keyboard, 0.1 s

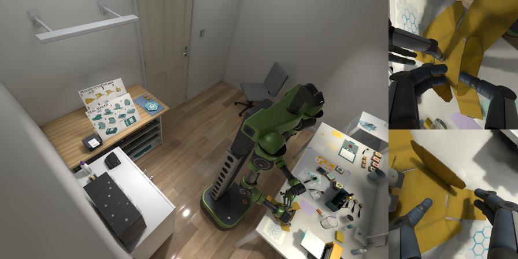R 881 1490 398, 52 84 -16, 2 -19 -98, 80, tips 0 -49 145, 12 48 147, -12 48 147. L 902 1477 492, -11 86 -50, 18 51 84, 19, tips 0 18 129, 12 -18 130, -12 -18 131. Base. Camera 2278, 7 76 65, 100 -10 0

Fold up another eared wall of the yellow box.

R> z3 L> a1 f4 s2 k1
